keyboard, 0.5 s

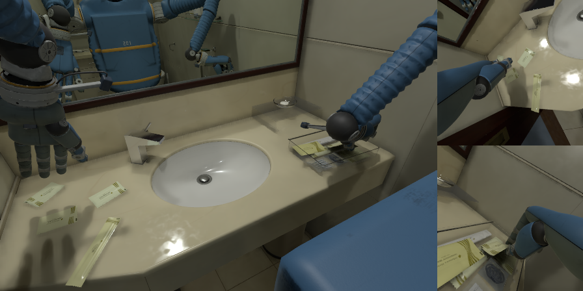R 496 502 776, 34 89 32, 64 -46 61, 0, tips 22 57 199, 31 82 200, 11 72 101, -19 69 90. L -382 358 383, -2 86 -51, 59 -41 -70, 45, tips 92 -165 118, 47 -228 154, 8 -244 163, -30 -231 155. Camera 557, -2 54 84, 100 4 0

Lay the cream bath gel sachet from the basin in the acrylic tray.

R> a3 r1 s7 z20 thumb -2 -39 5 index -7 44 7 middle 0 -2 13 ring 0 -5 17 L> a31 f75 s31 x1
